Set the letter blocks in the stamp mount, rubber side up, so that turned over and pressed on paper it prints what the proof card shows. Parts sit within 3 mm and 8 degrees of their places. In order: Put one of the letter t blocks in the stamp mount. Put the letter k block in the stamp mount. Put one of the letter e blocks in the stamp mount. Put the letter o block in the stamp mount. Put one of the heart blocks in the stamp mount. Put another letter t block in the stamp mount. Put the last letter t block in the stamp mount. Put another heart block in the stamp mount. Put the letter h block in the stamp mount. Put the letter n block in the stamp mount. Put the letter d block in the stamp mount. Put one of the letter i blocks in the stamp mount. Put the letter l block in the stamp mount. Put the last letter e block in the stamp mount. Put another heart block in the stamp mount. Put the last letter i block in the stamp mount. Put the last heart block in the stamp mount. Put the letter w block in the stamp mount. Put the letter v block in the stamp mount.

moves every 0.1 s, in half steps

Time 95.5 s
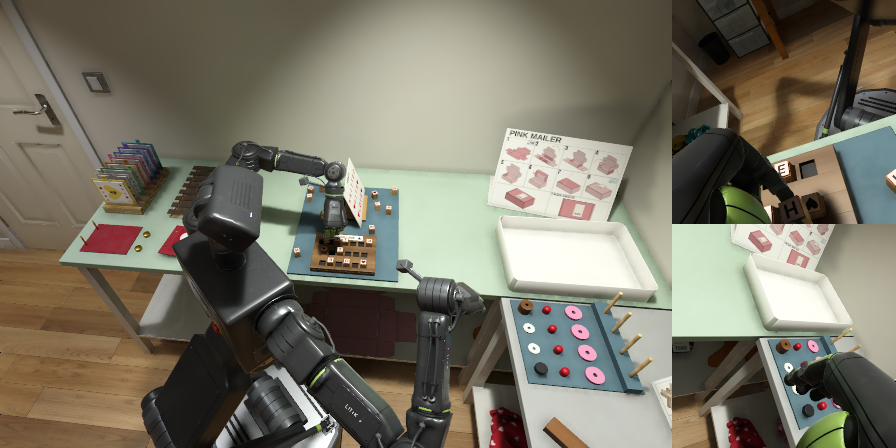C545 R558699376499600500578501562096t515488623i521606624m504606625r487607622l472604602e526694300 L485746482483598506493493599007t515469624i515439625m506455563r490457556l478458550e420690520

L529518467503544500500
L518526479503528500500
L506534491
L499530499500502500500
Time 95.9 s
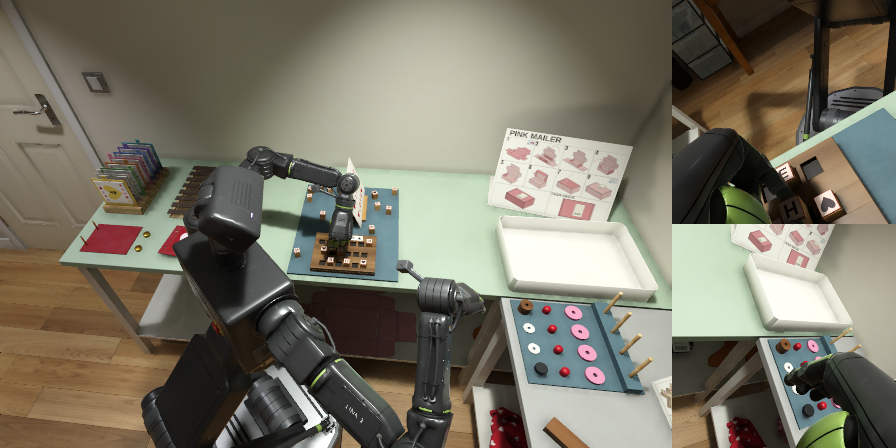C545 R558699376499600500578501562096t515488623i521606624m504606625r487607622l472604602e527695300 L488752478483598511511491599007t515469624i515439625m506455563r490457556l478458550e432693516

hold
hold
hold
L499500501
L497506503501498499500
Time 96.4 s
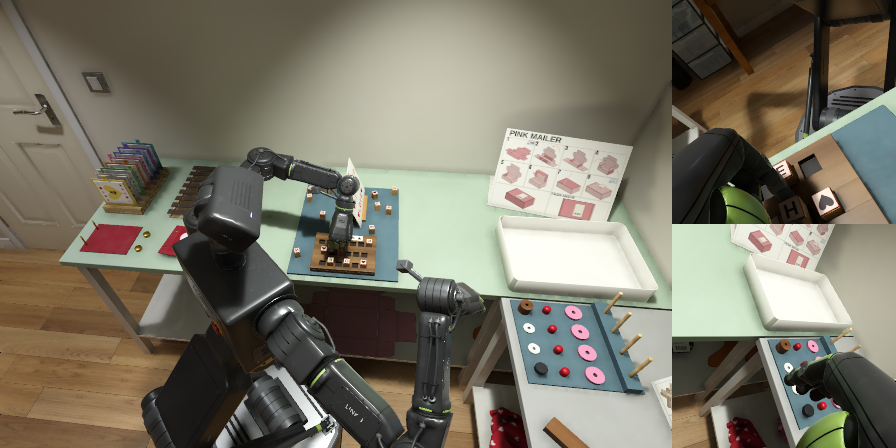C545 R558699376499600500578501562096t515488623i521606624m504606625r487607622l472604602e527695300 L489754478484598511510491599007t515469624i515439625m506455563r490457556l478458550e432694516

L496510501503496497500
L496510501504496499500
L496506499
L494504497
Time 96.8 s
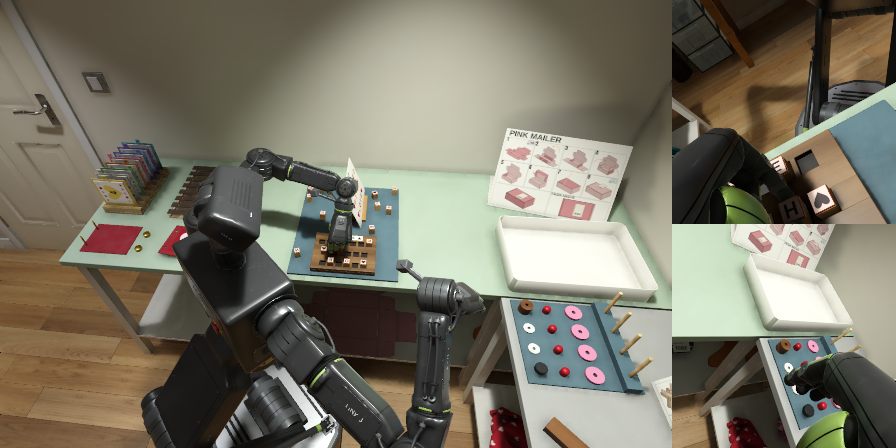C545 R558699376499600500578501562096t515488623i521606624m504606625r487607622l472604602e527695300 L488756478484598512508489599007t515469624i515439625m506455563r490457556l478458550e431695516

L497504500494500506500
L501506504487500513500
L504508504489500514500
L503510503493500510500
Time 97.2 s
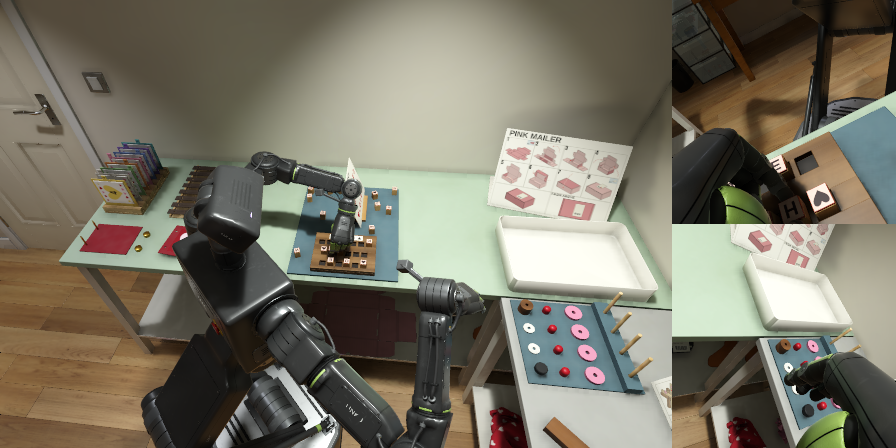C545 R558699376499600500579501562096t515488623i521606624m504606625r487607622l472604602e527695300 L489757479477597506509496600007t515469624i515439625m506455563r490457556l478458550e434697515

L499506501
hold
hold
hold
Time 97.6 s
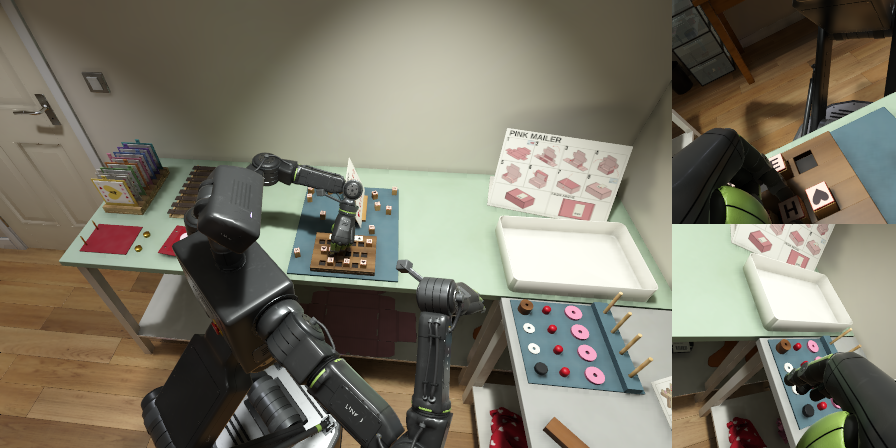C545 R558699376499600500578501562096t515488623i521606624m504606625r487607622l472604602e527695300 L489758479475597505509497600007t515469624i515439625m506455563r490457556l478458550e435698514

L499500501
Lt501493498i501507498
Lt500501500i500501500
Lt500502500i500498500
Lt500504500i500496500
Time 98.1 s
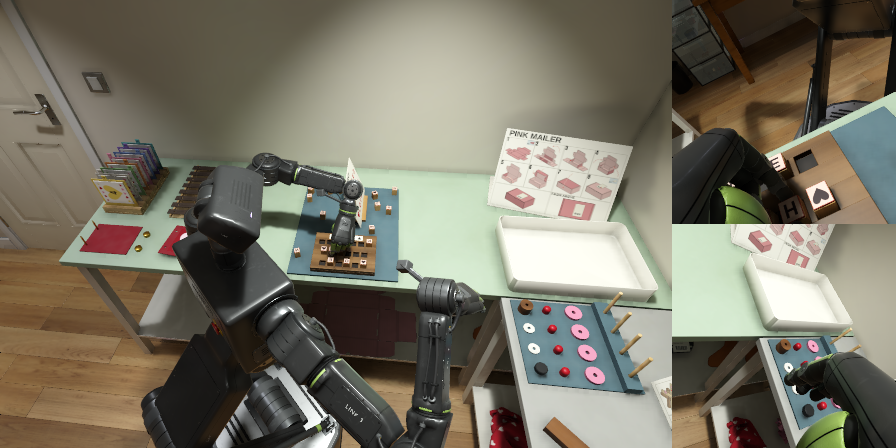C545 R558699376499600500578501562096t515488623i521606624m504606625r487607622l472604602e527695300 L489758479475597505509497600009t515470624i515438626m506455563r490457556l478458550e435698514

Lt500505500i500494500m500500502r500501502l500501501
Lt500504500m500501506r500504504l501502505
Lt500502500m500501504r500501505l500502504
Lm500501507r500501503l501502506
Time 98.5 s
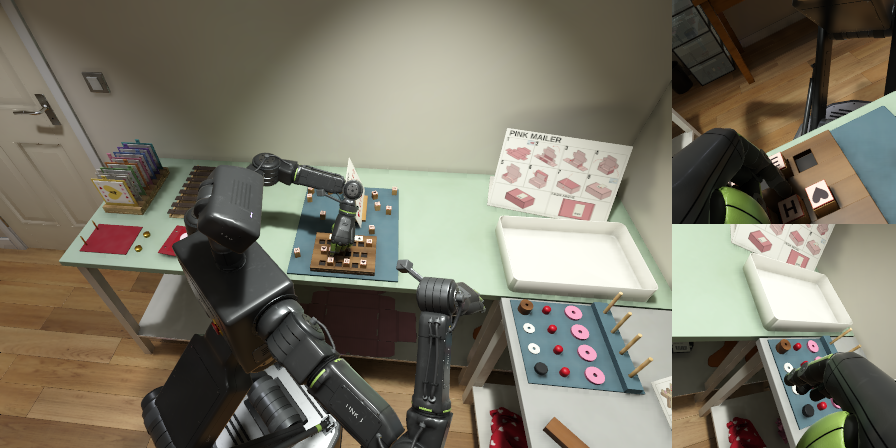C545 R558699376499600500578501562096t515488623i521606624m504606625r487607622l472604602e527695300 L489758479475597505509497600016t514475624i515432626m506456567r490459558l478460553e435698514

L497484500r500499505e501486501
L497462500t501499500m500500505l501500504
L476450502500494494500l500500502
L436458505497482486500m500500502r500500502l500500502
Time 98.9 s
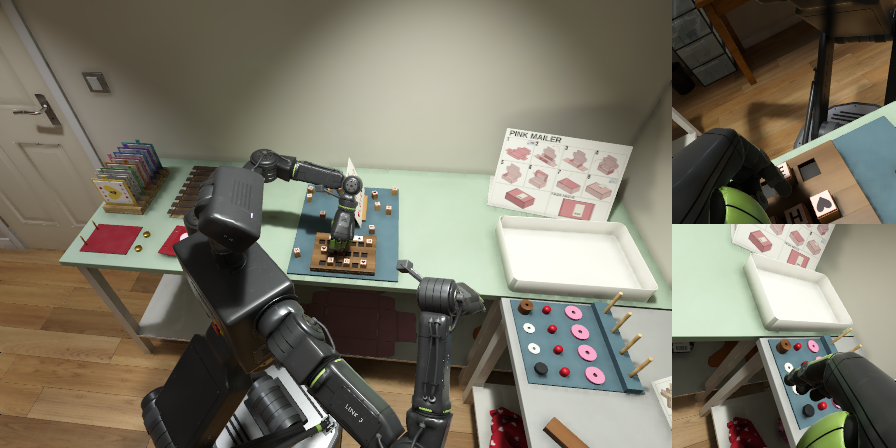C545 R558700376499600500578501562096t515488623i521606624m504606625r487607622l472604602e526694300 L488753479475597505508497600016t515475624i515432626m506456573r490459564l479461558e432694516

L405472511497474480500l500500501
L393488513497470477500r500501501
L398502510498472479500r500501501e345494508
L415512507498476482500
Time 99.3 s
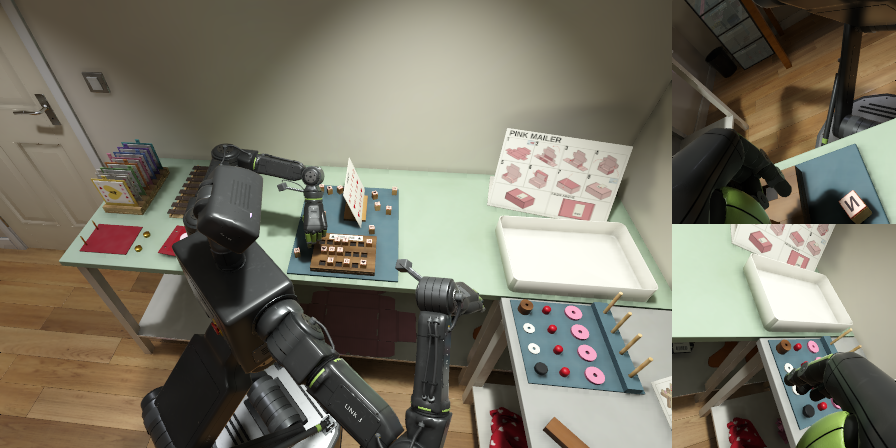C545 R557699376499600500578501562096t515488623i521606624m504606625r487607622l472604602e526694300 L466749481492600500486499599015t515474624i515432626m507456574r490459565l479461560e399693522

L438518504500482486500
L456522502500488492500
L475516503501492496500
L490508502
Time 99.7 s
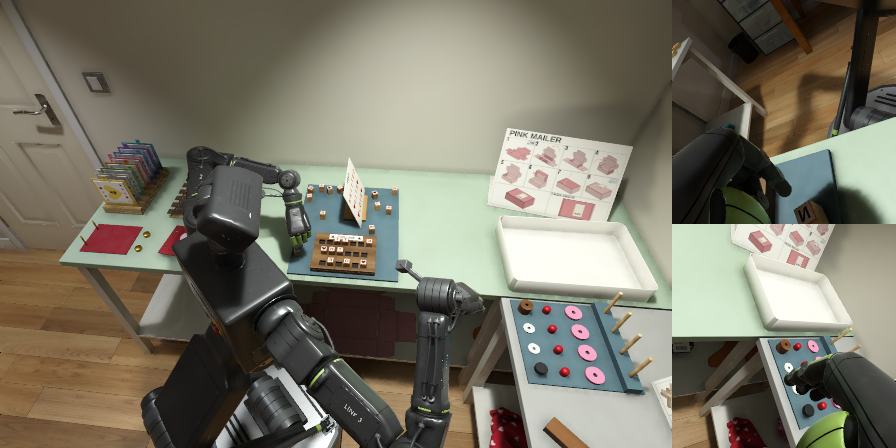C545 R557699376499600500578501562096t515488623i521606624m504606625r487607622l472604602e526694300 L457753482500600500476500597015t515474624i515432626m507456574r490460566l479461560e382694519

L497502500500500500500
hold
hold
L503504497t500502500i500499500
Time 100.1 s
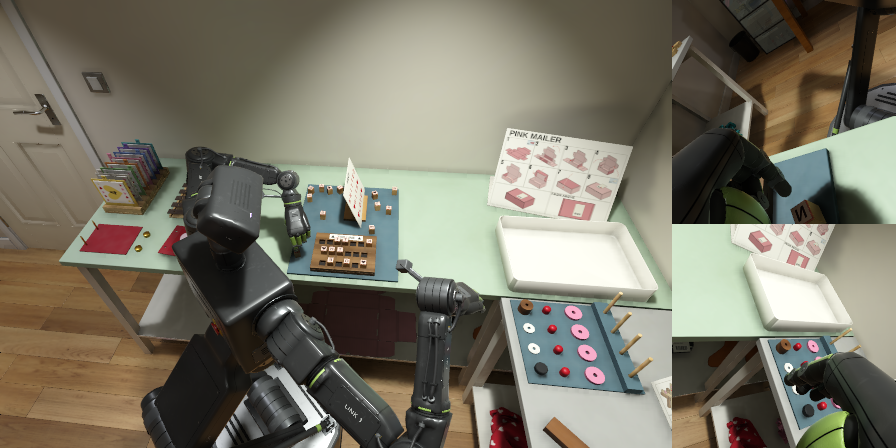C545 R557699376499600500578501562096t515488623i521606624m504606625r487607622l472604602e526694300 L456754482500600500475500597015t515474624i515432626m507456574r490460566l479461560e382694519

L506512494
L504522496
L501528499
L500526500
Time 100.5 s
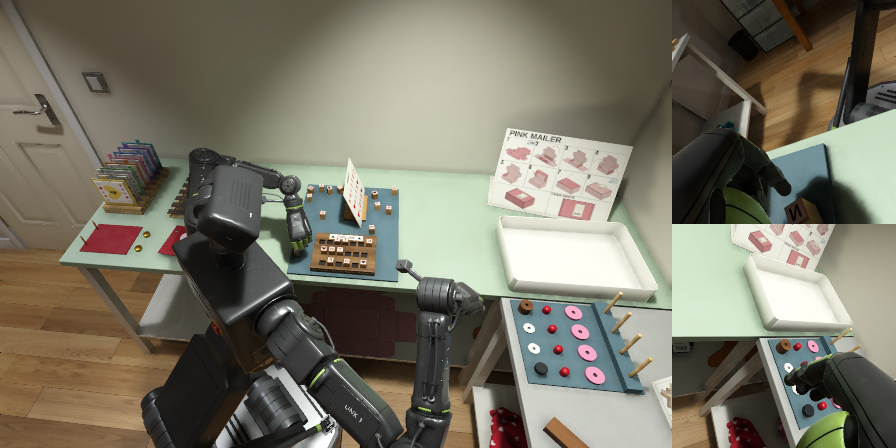C545 R558699376499600500578501562096t515488623i521606624m504606625r487607622l472604602e526694300 L457759481500600500476500597017t515476624i515431626m507456574r490460566l479461560e384695519

L499520501
L499510501
hold
hold
Lt500494500i500506500
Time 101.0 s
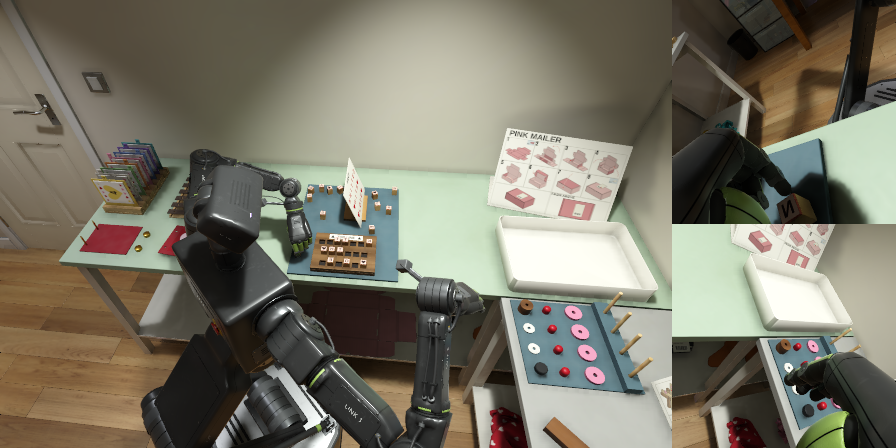C545 R557699376499600500578501562096t515488623i521606624m504606625r487607622l472604602e526694300 L457761481500600500476500597017t515476624i515431626m507456574r490460566l479461560e384696519

hold
Li500507500
Lt500495500i500507500
Lt500496500i501507500
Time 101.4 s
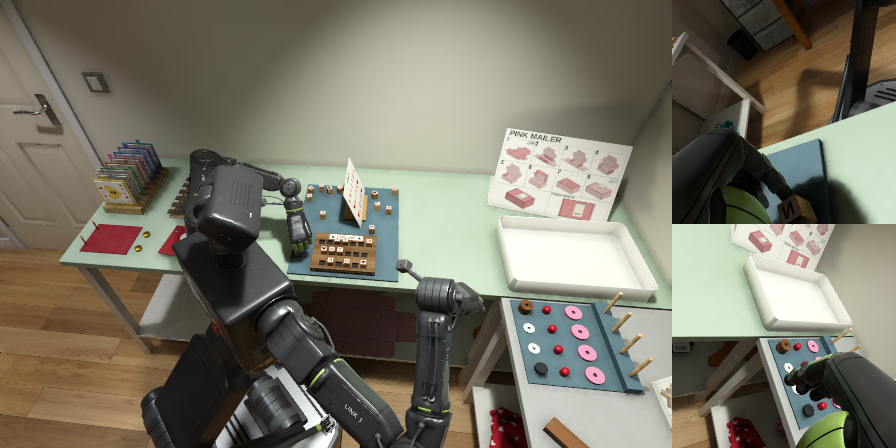C545 R557699376499600500578501562096t515488623i521606624m504606625r487607622l472604602e526694300 L457761481500600500476500597008t515470625i515438626m507456574r490460566l479461560e384696519

Lt500498499i500504498
Lt500493498i501509497m500500498r500500499l500500498
Lt501487496i502513495m500500497r500500497l501500497
Lt501485495i502514495
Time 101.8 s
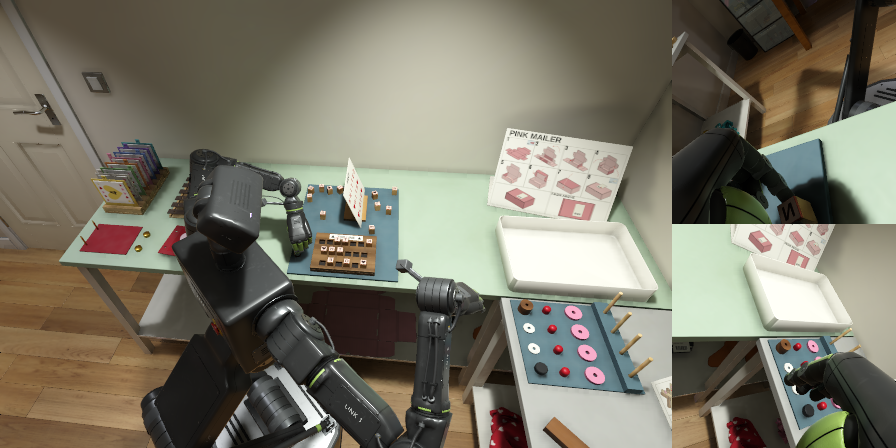C545 R557699376499600500578501562096t515488623i521606624m504606625r487607622l472604602e526694300 L457761481500600500476500597007t515470624i516440625m507456572r490460564l479461558e384696519

Lt502484495m500500497r500500497l501499497
L499494499i502514495m500500497r500500497
L500472500m500500497l500500498
L504448501m500500497r500500497l500500498
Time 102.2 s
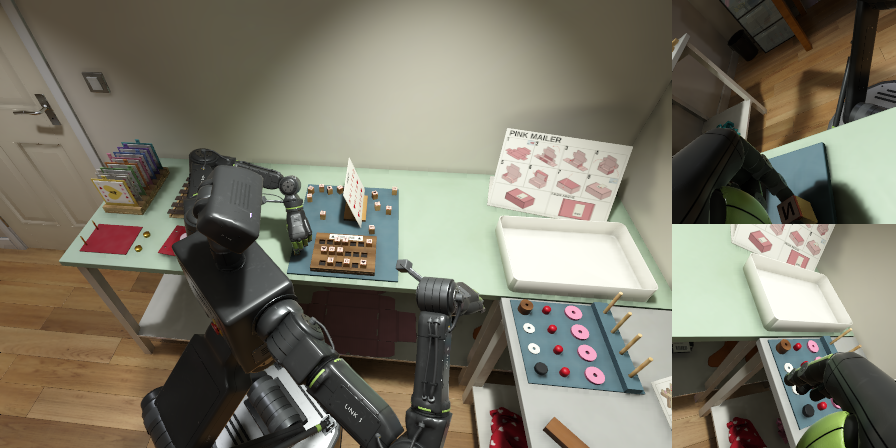C545 R557699376499600500578501562096t515488623i521606624m504606625r487607622l472604602e526694300 L458757481500600500476500597006t515469624i515440625m507456569r490460561l479460555e384696519

L530432504501504501500
L561428506503512503500m500500497r500499497l500499498e574476516
L595450511504518504500e616480515
L619476515506522506500m500500497r500499498l500499498e644490506
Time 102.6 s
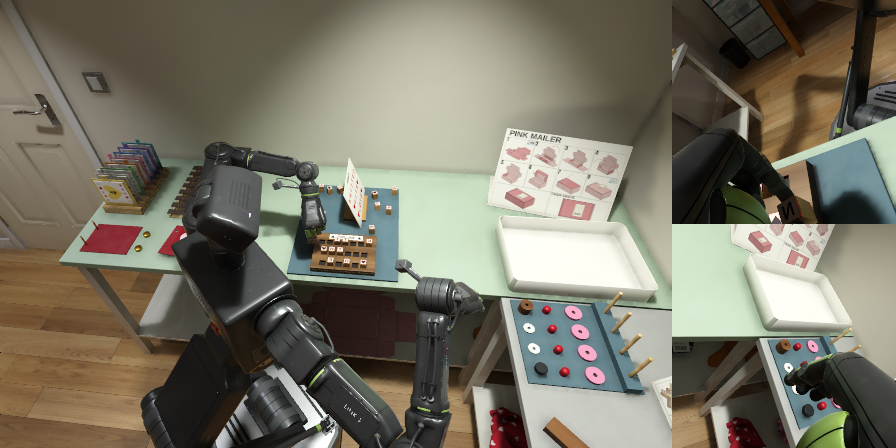C545 R557699376499600500579501562096t515488623i521606624m504606625r487607622l472604602e526694300 L473745483498600502485497599007t515469624i515440625m507456566r490459558l479459553e398691522

L629494514504524507500e654496491
L629498514504524504500m500499498r499499498e652498475
L623502514504522504500e649500458
L616504512506522506500e638500444
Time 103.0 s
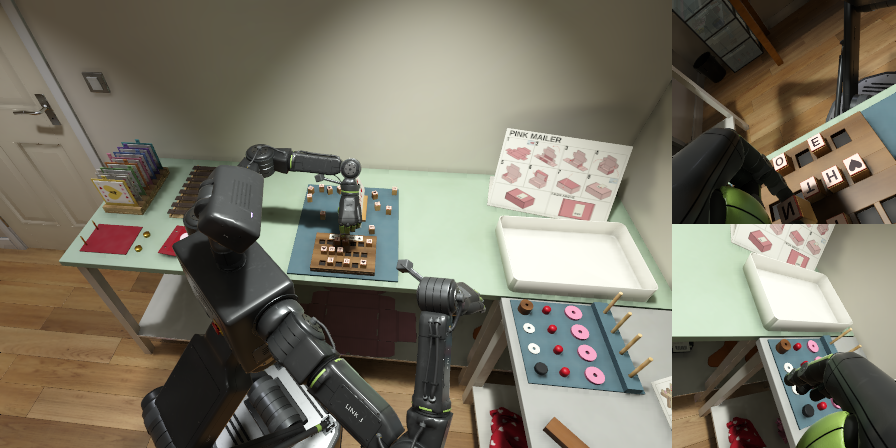C545 R558699376499600500578501562096t515488623i521606624m504606625r487607622l472604602e527695300 L501745486493600505503495600007t515469624i515440625m507455563r490458556l478459551e432691516

L595514509507518504500
L572526509507514501500
L537536508
L507540504
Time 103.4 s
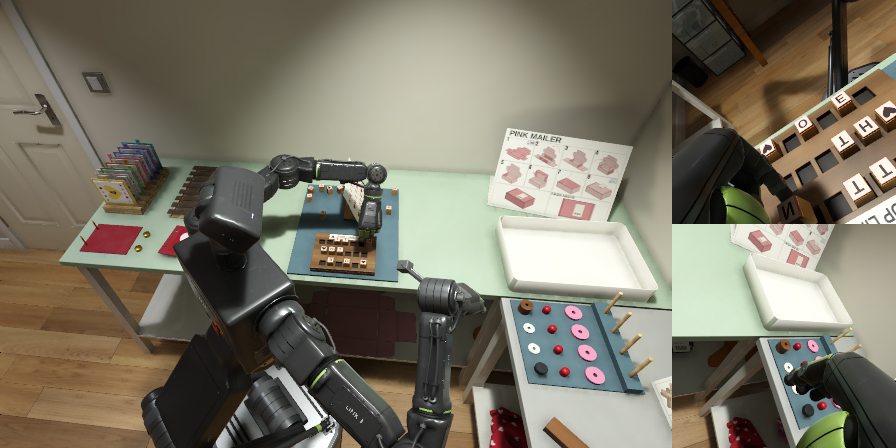C545 R558700376499600500578501562096t515488623i521606624m504606625r487607622l472604602e526694300 L515751487492599509512492599007t515469624i515440625m507455563r490458556l478459551e452694505

L497526503501500499500
hold
hold
hold
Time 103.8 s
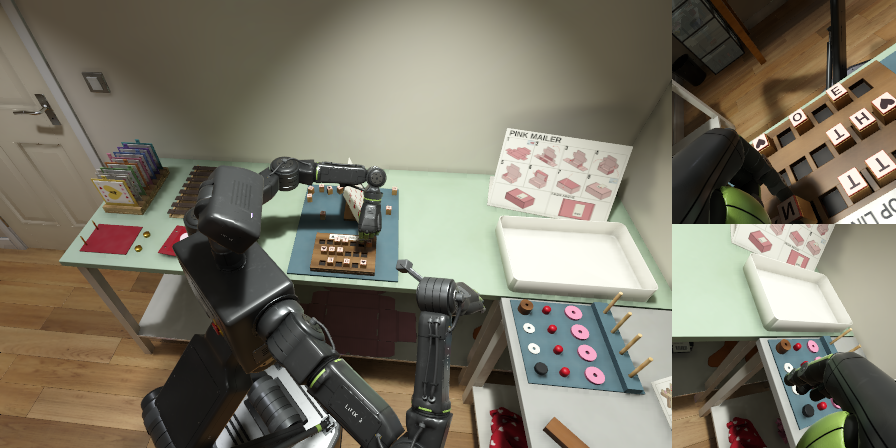C545 R558699376499600500578501562096t515488623i521606624m504606625r487607622l472604602e526694300 L515754487492599510512491599007t515469624i515440625m507455563r490458556l478459551e452695505

L497500500
L496504501
L496508501501500499500
L497510500
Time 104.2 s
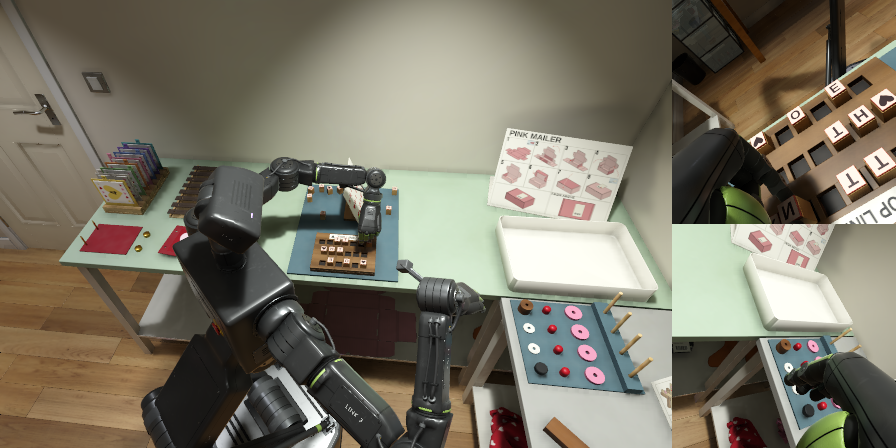C545 R558699376499600500578501562096t515488623i521606624m504606625r487607622l472604602e526694300 L515755488493599510512491599007t515469624i515440625m507455563r490458556l478459551e452696505

L499506496
L499502496499500499500
L496504501491500492500
L493506507484500487500
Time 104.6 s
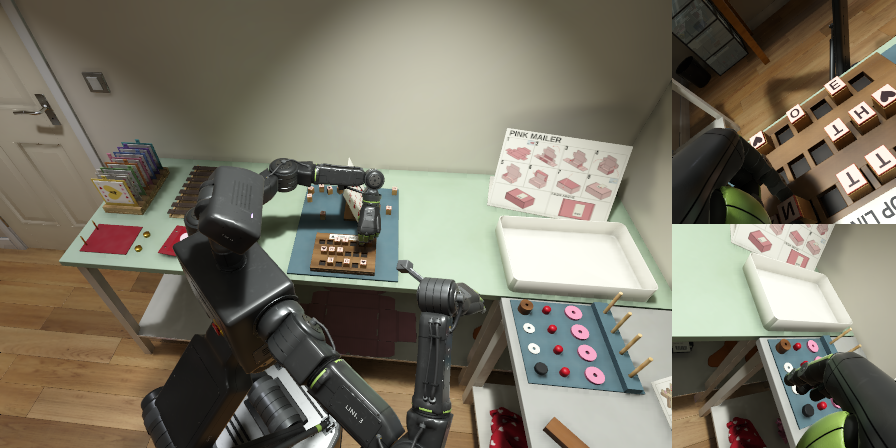C545 R558699376499600500578501562096t515488623i521606624m504606625r487607622l472604602e526694300 L515756487496600506511494599007t515469624i516440625m507455563r490458556l478459551e450697506

L493508507487500490500
L496512504494500494500
L497506500497500497500
L497500500e499492501
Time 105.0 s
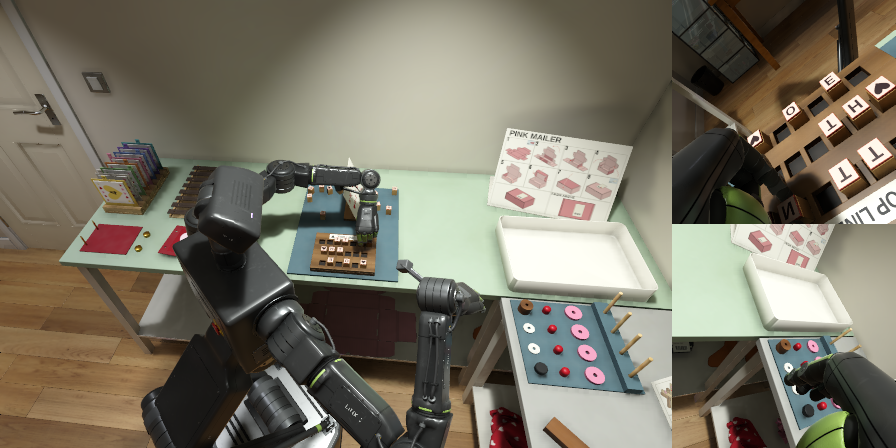C545 R558699376499600500578501562096t515488623i521606624m504606625r487607622l472604602e526694300 L514758488500600501511499599007t515469624i515440625m507455563r490458556l478459551e448700507

Le500492500
hold
hold
hold
hold
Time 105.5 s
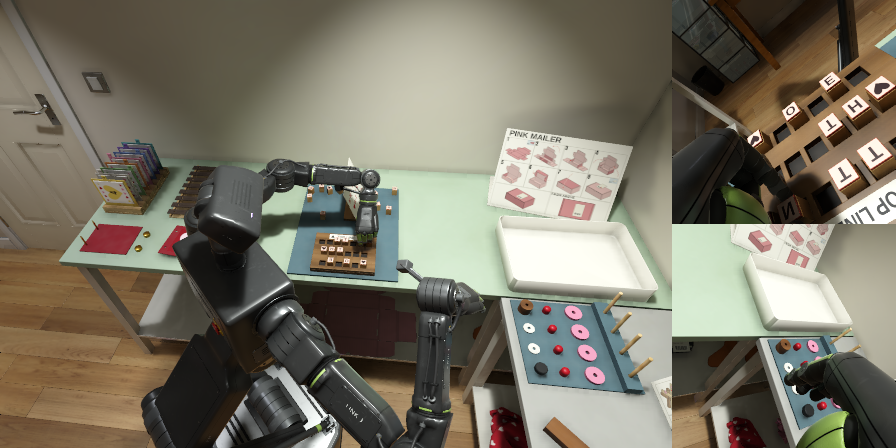C545 R558699376499600500578501562096t515488623i521606624m504606625r487607622l472604602e526694300 L514758488500600501511499599007t515469624i515440625m507455563r490458556l478459551e448699507

Lt501493498i501507498r500499500
Lt500499500i500501500r500500499
Lt500502500i500498500r500501500
Lt500504500i500496500r500501500
Lt500504500i500496500
Lr500499500
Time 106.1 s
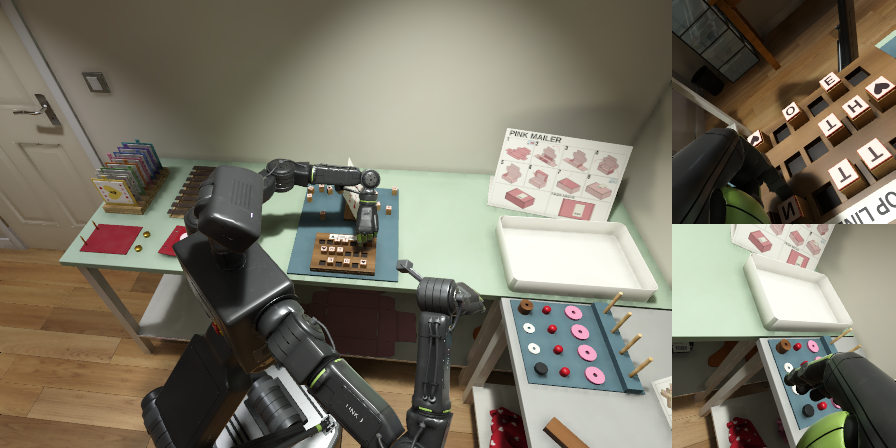C545 R558699376499600500578501562096t515488623i521606624m504606625r487607622l472604602e526694300 L514758488500600501511499599013t515473624i515436626m507455563r490459556l478459551e448699507

Lt500501500i500497500m500502503r500501502l500500503
Lm500501503r500500505l500501503
Lm500502508r500501504l500502506
Lm499501507r500500503
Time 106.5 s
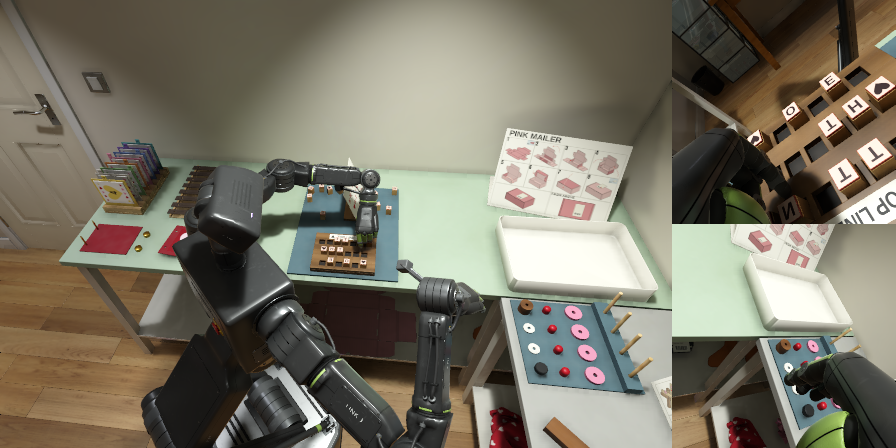C545 R558699376499600500578501562096t515488623i521606624m504606625r487607622l472604602e526694300 L514758488500600501511499599014t515474624i515433626m507457567r490459560l478460555e448699507

L497484500m499500506r500499504l501501504
L497462500m500499503r500499504
L482444505500494500500l501500502
L451436511500488500500m500499502r500500502
